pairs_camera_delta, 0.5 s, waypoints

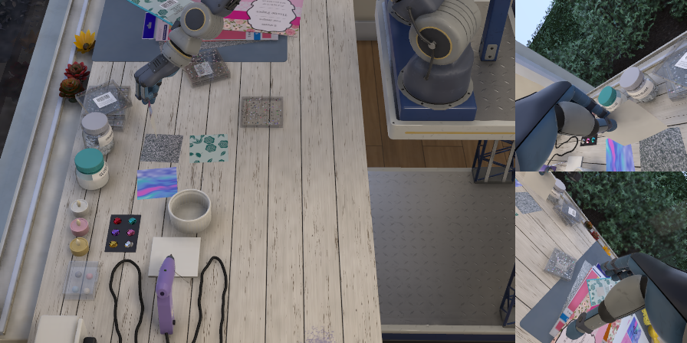R 23 -460 1978, 2 67 74, -100 -1 3, 81, tips 13 -10 103, 18 89 104, 3 90 105, -11 90 102. L -238 -157 1865, -14 73 67, 86 -24 44, 0, tips 12 -33 106, 14 -44 106, 5 -36 61, -8 -34 54. Camera 1416, -2 -67 -74

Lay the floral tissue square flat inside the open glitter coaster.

R: position x=+0 y=+0 z=+0 | L: position x=-141 y=-70 z=+70 rotation rx=-1.0 ry=-7.4 rz=-5.1 thumb thumb_x=+0 thumb_y=-5 thumb_z=-2 index index_x=+0 index_y=+4 index_z=-1 middle middle_x=+0 middle_y=+0 middle_z=+0 ring ring_x=+0 ring_y=+0 ring_z=+0
